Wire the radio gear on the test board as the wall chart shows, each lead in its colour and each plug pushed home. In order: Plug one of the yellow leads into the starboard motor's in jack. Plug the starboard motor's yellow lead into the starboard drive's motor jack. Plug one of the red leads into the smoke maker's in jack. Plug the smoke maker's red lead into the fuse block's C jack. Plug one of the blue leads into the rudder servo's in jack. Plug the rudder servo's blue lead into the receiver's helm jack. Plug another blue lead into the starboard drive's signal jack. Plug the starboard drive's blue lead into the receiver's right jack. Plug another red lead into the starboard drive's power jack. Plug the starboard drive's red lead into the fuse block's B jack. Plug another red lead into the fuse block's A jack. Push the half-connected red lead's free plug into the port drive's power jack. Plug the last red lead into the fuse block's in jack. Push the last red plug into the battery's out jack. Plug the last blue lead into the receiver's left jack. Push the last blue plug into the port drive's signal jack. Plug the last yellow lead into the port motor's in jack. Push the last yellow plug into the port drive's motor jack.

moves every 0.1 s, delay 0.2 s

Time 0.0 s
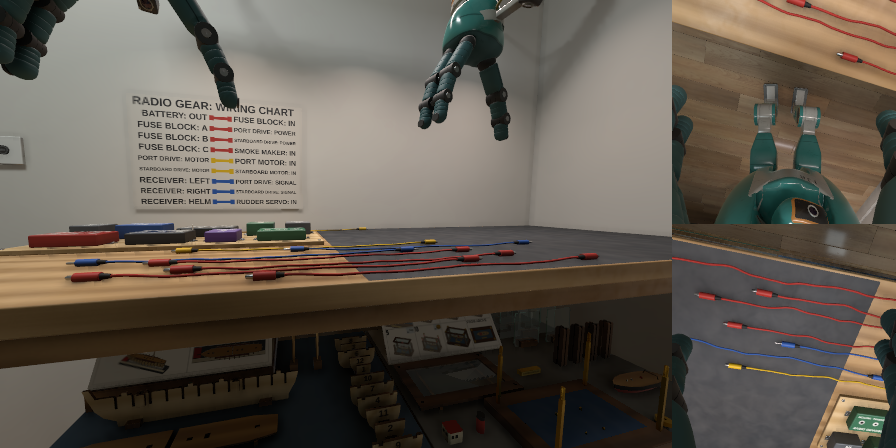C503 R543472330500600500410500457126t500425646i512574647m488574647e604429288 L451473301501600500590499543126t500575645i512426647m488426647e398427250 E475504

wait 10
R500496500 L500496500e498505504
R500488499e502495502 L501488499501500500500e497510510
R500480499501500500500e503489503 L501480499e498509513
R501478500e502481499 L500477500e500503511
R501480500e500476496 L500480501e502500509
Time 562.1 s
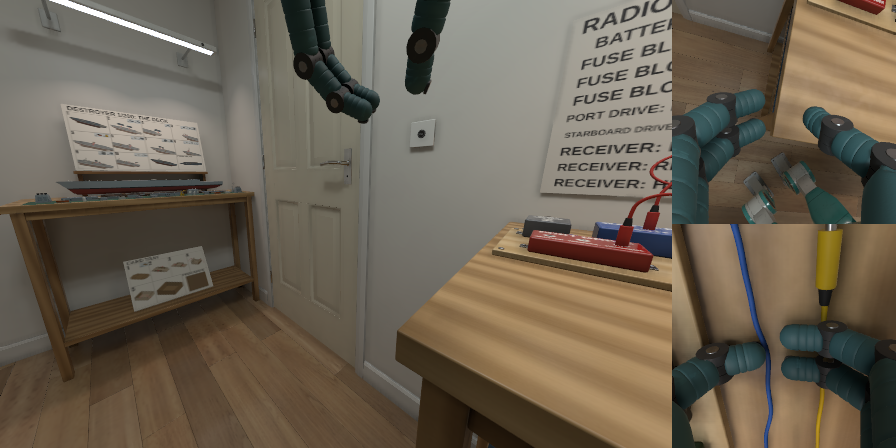C513 R662529321500600500567500574008t500480629i512505630m488505630e630456255 L507483298547582533579478442026t500522646i512479647m488479647e406430286 E500513

Rt500506499i500499499m500499499
Rt500508498i500498498m500498498
Rt500508498i500497498m500497498
R500499500i500497499
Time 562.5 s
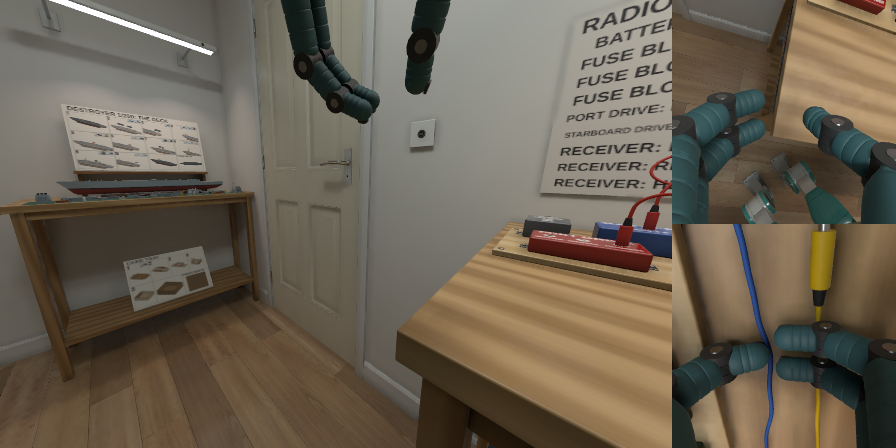C513 R661529320500600500567500574003t500482629i512502630m488502630e630456255 L507483298547582533579478442026t500522646i512479647m488479647e406430286 E500513

R500496500m500497499
R500491500t500503499i500497499
R500486500i500497499m500497499
R500481500501500499500t500503499m500497499
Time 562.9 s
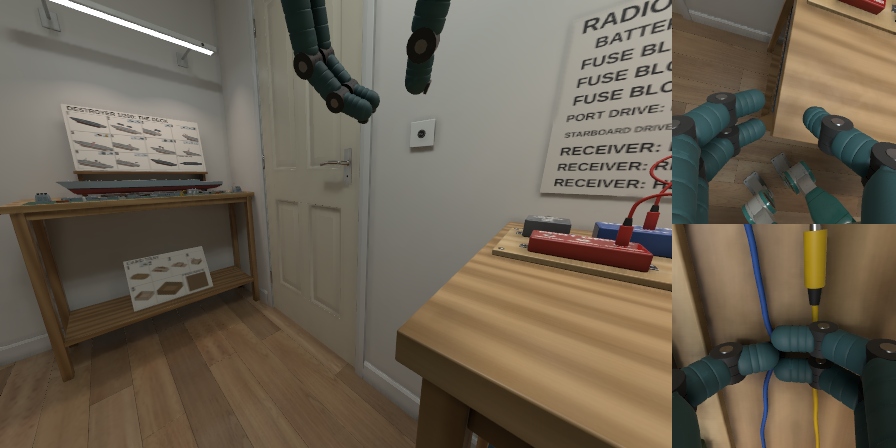C513 R661528320500600500567500574000t500488628i512501629m488500629e630456255 L507483298546582533579478442026t500522646i512479647m488479647e406430286 E500513

R500472500503500497500i500497499
R500462500506501495500t500504499m500497499
R500456499507501493500i500497499
R500453499507501493500
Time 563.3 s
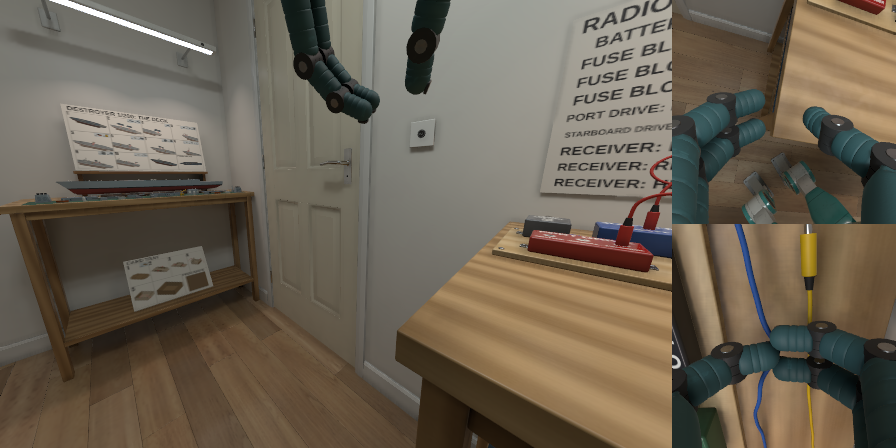C513 R661520320502600502567497574000t500488628i512500630m488500630e631453252 L507483298546582533579478442026t500522646i512479647m488479647e406430286 E500513

R499452500507501493500m500497498
R499452500507501493500t500504498i500497498
R500452499507501493500
R500452499507502493500
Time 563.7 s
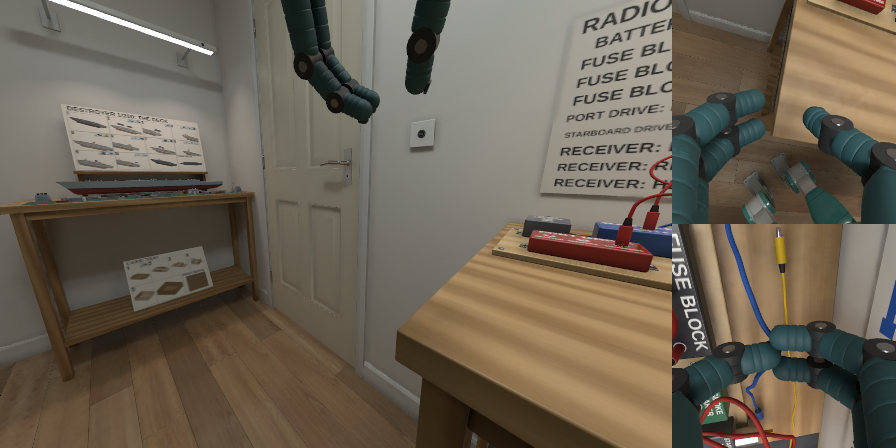C513 R661500320512598513567482572000t500489629i512500630m488500630e633447242 L507483298547582533579478442026t500522646i512479647m488479647e406430286 E500513

R499452500507501493500
R499452500507501493500
R500453500507501493500
R500453500507501493500
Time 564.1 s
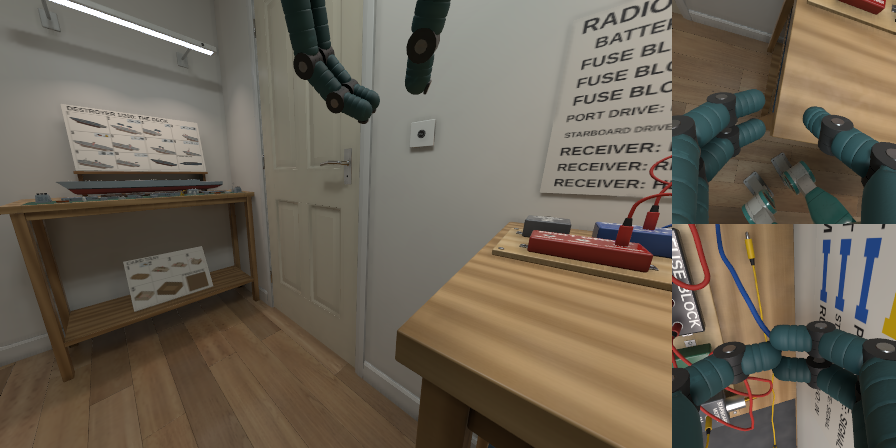C513 R661476320524594525565465567000t500490629i512500630m488500630e633445237 L507483298547582533579478442026t500522646i512479647m488479647e406430286 E500513

R499452500507501493500
R499452500507502493500
R497454501507502493500
R494455504507500493500e494490508
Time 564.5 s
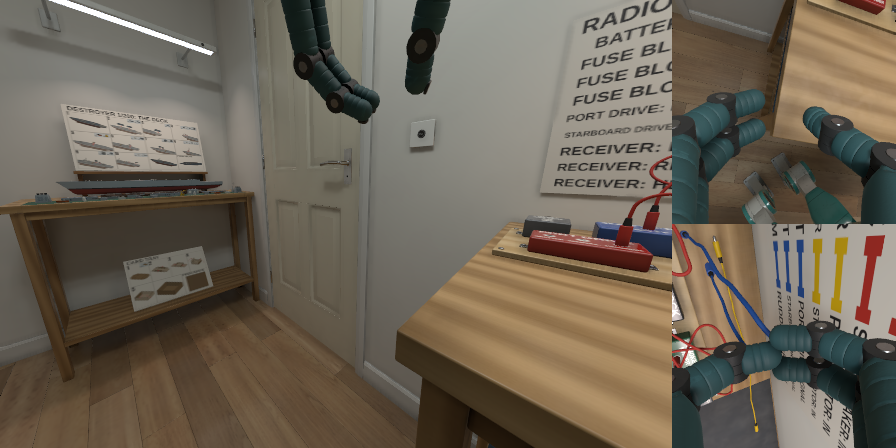C513 R661455320534588534562452562000t500490629i512500630m488499630e632443237 L507483298546582533579478442026t500522646i512479647m488479647e406430286 E500513

R490458508504498496500e491487516
R484457512502495498500
R479464516500494499500
R475471518499494499500
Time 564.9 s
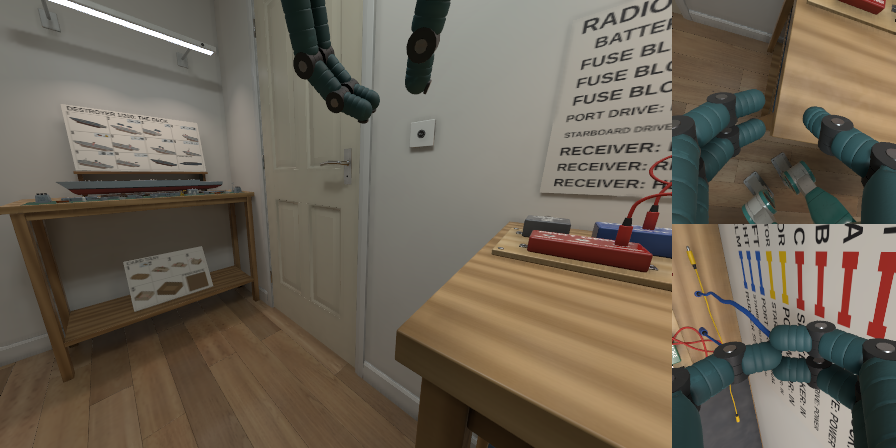C513 R658435323539582542558443558000t500490629i512500630m488500630e630439243 L507482298546582533579479442026t500522646i512479647m488479647e406430286 E500513

R470478520499492499500
R464486522500490499500
R459493524500489499500
R456499525499488498500e489494514
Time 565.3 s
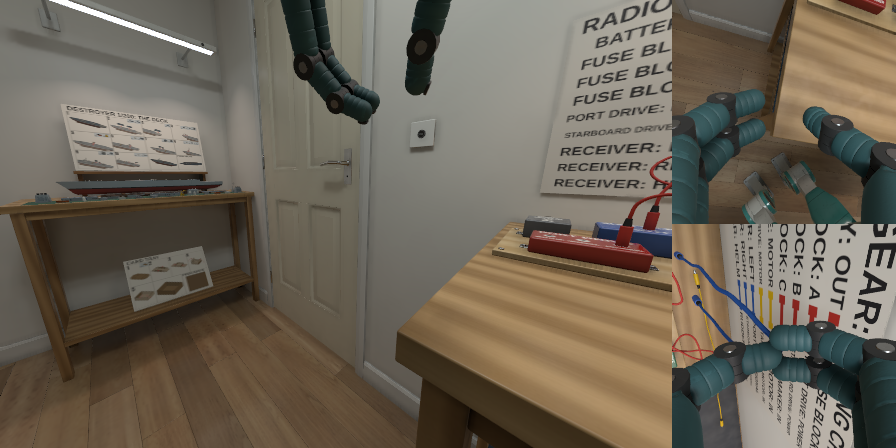C513 R646424331535582545550443565000t500490629i512500630m488499630e622432254 L507483298546582533579479442026t500522646i512479647m488479647e406430286 E500513

R455501524499488499500e489495512
R456500521500489500500
R457500518500489499500
R458500515500489499500
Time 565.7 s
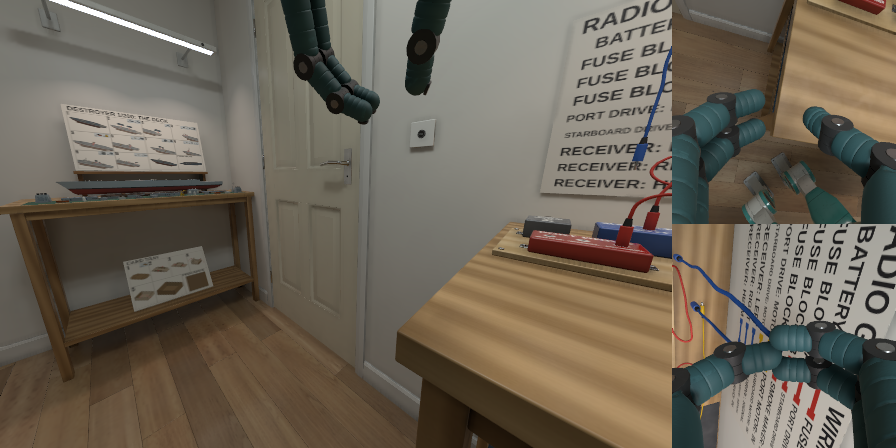C513 R627423341528582550537443573000t500490629i512500630m488499630e617429261 L507483298546582533579478442026t500522646i512479647m488479647e406430286 E500513

R459500514500489500500
R462500514499490500500
R476500509499494500500
R492500503500498500500
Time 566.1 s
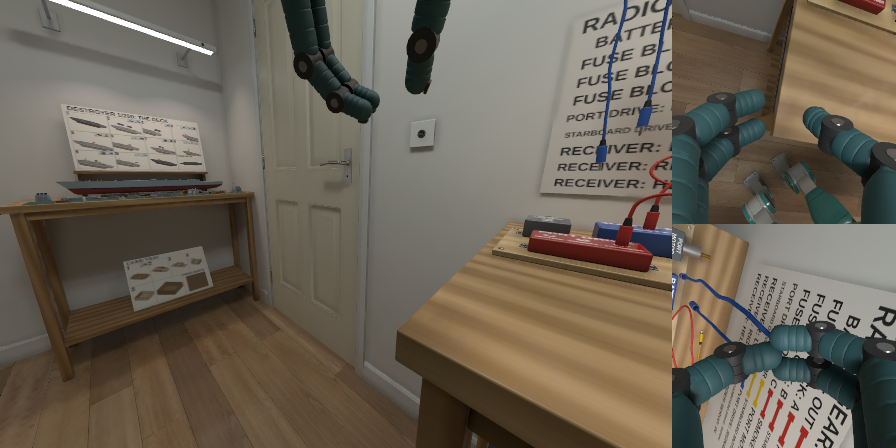C513 R608423348521582554524442578000t500490629i512500630m488499630e612428267 L507482298546582533579479442026t500522646i512479647m488479647e406430286 E500513

hold
hold
hold
hold
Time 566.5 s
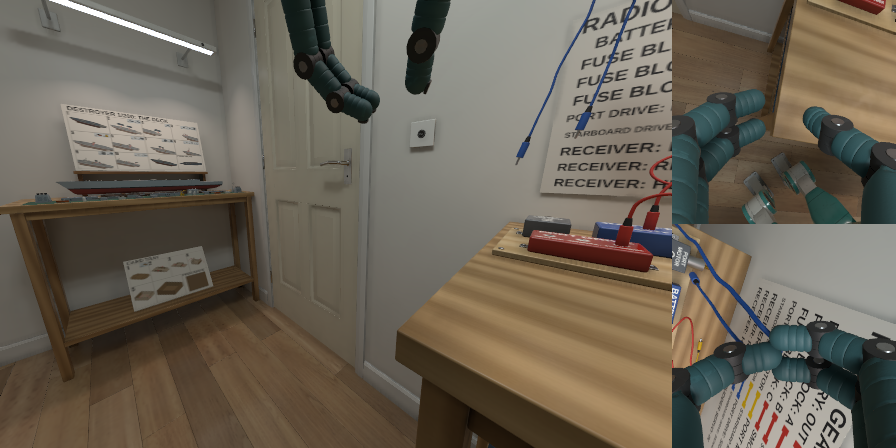C513 R604423350519582554521443579000t500490629i512500630m488499630e610428269 L507482298546582533579479442026t500522646i512479647m488479647e406430286 E500513

hold
hold
hold
hold
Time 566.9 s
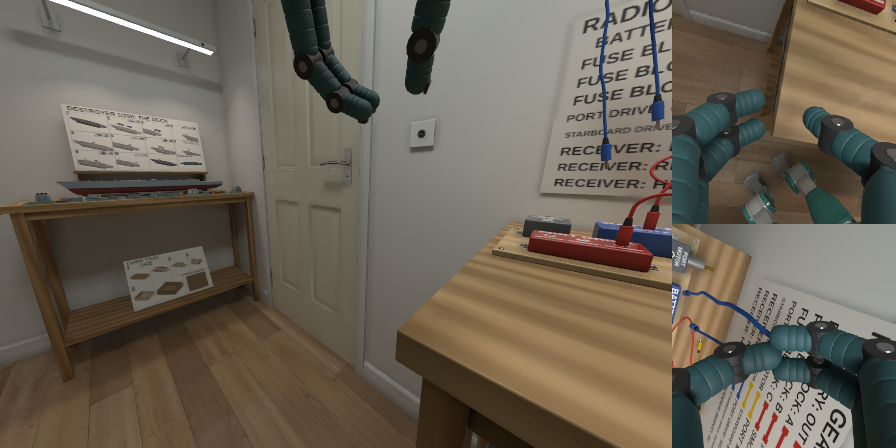C513 R604423350519582554521443579000t500490629i512500630m488499630e610428269 L507483298547582533579478442026t500522646i512479647m488479647e406430286 E500513

hold
hold
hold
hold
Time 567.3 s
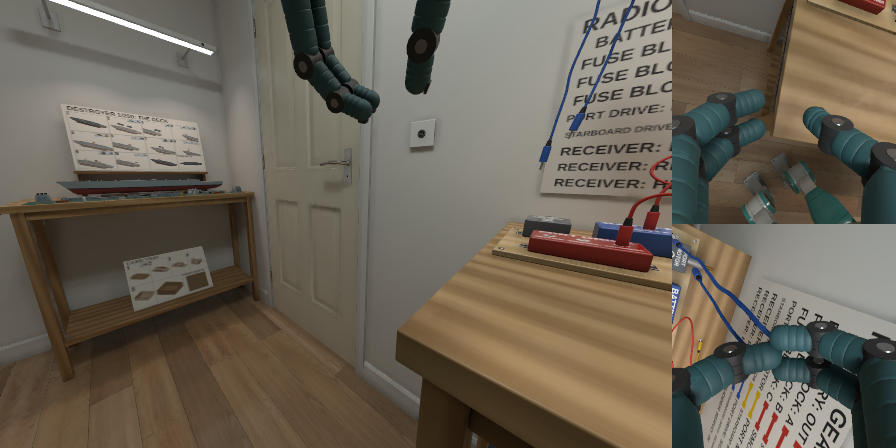C513 R604423350519582554521443579000t500490629i512500630m488499630e610428269 L507483298547582533579478442026t500522646i512479647m488479647e406430286 E500513

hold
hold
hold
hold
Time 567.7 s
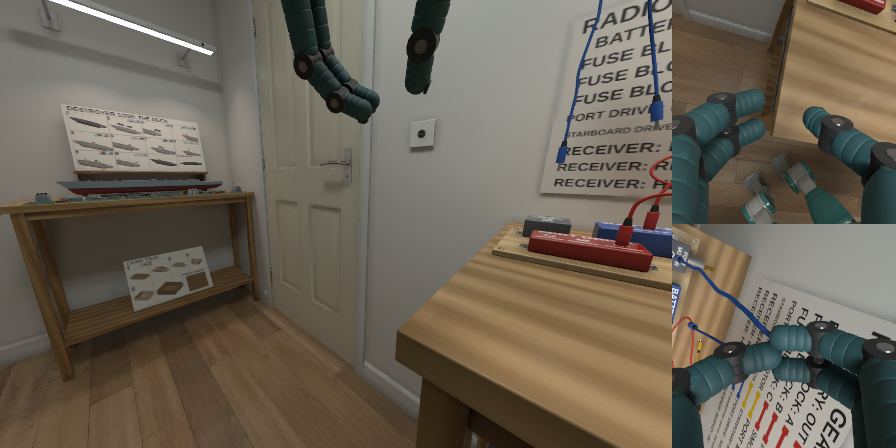C513 R604423350519582554521443579000t500490629i512500630m488499630e610428269 L507483298547582533579478442026t500522646i512479647m488479647e406430286 E500513

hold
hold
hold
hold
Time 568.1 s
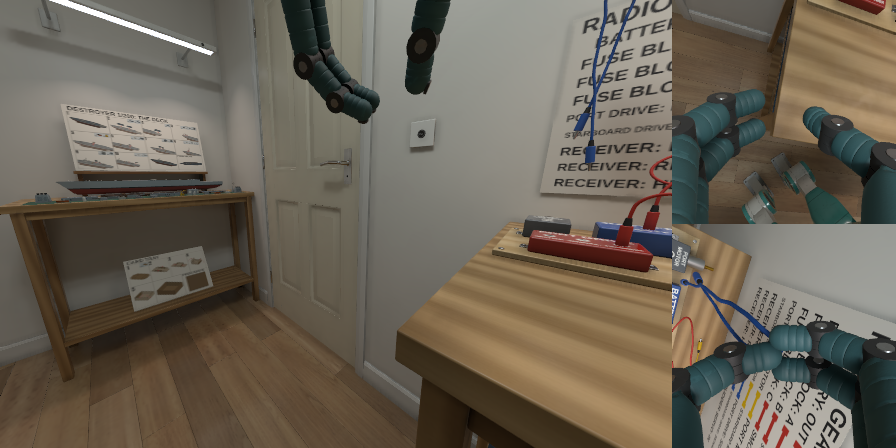C513 R604423350519582554521443579000t500490629i512500630m488499630e610428269 L507483298547582533579478442026t500522646i512479647m488479647e406430286 E500513

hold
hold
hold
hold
